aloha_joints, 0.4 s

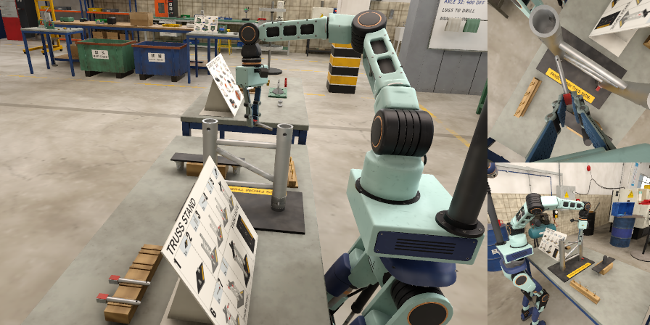R joints 89 57 78 85 -52 88 -147, 389 -371 292, -7 8 -99, 68 73 1, 14. Torso joints 391. Base. Camera 322 783 671, 7 -90 -42, -99 -10 4
[1.553, 0.996, 1.361, 1.484, -0.910, 1.528, -2.571, 0.10, 0.391, 0.000, 0.000, 0.000]

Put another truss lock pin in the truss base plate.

[1.680, 1.076, 1.236, 1.568, -0.977, 1.346, -2.346, 0.00, 0.391, 0.000, 0.000, 0.000]
